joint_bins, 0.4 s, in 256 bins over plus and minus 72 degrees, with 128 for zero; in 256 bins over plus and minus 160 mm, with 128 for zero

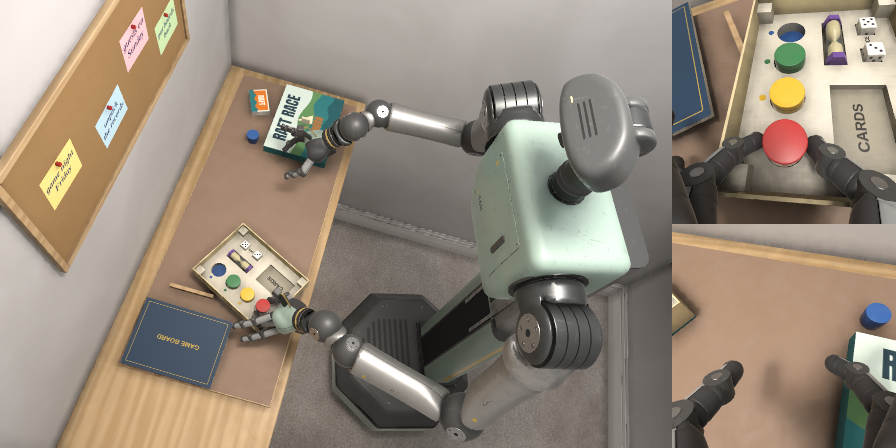R joints -18 24 18 111 -41 -40 130, 512 -383 118, 71 6 -71, 9 -100 0, 72, tips 0 -46 145, 23 102 129, 0 44 147, -23 102 129. L joints 5 19 -34 95 -16 -40 103, 560 35 51, 60 -39 -70, -65 -75 -15, 35, tips 0 28 145, 23 -94 136, 0 -25 147, -23 -94 136. Torso joints 934. Base. Camera 567 454 1408, -13 -44 -89, -99 2 14

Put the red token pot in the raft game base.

128 128 128 128 128 128 128 148 128 128 128 128 128 128 128 128 128 128 128 128 128 128 128 128 128 128 128 81 128 132 128 128 128 128 128 124 128 128 128 128 128 128 128 128
